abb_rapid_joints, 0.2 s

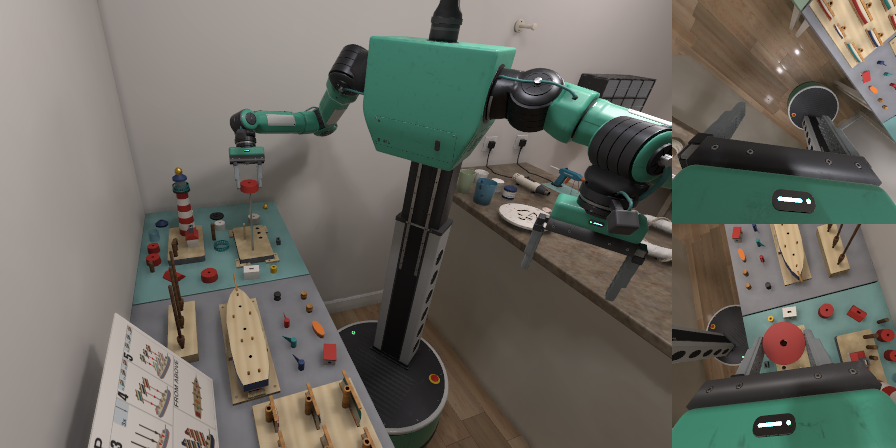R joints -45 36 44 126 81 -81 -58, 296 -466 283, 35 42 -84, 78 -63 0, 57. L joints 45 78 -37 122 87 -102 40, 443 421 451, 0 0 -100, 0 -100 0, 110. Torso joints 904. Base. Camera 1039 357 782, -73 -47 -50, -57 82 7
T_ROB_R: MoveAbsJ [-44.6,36.1,44.0,125.8,80.9,-81.0,-57.7], vmax, fine, tool0;
T_ROB_R: g_MoveTo 57.4;
T_ROB_L: MoveAbsJ [44.9,77.5,-37.2,122.0,87.0,-101.8,39.9], vmax, fine, tool0;
T_ROB_L: g_MoveTo 110.0;
Set_torso [903.9];
Set_base [0.0,0.0,0.0];

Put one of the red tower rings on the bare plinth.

T_ROB_R: MoveAbsJ [-44.4,33.9,41.9,125.2,77.6,-78.6,-56.4], vmax, fine, tool0;
T_ROB_R: g_MoveTo 51.4;
T_ROB_L: MoveAbsJ [44.9,77.6,-37.2,122.0,87.1,-101.7,39.9], vmax, fine, tool0;
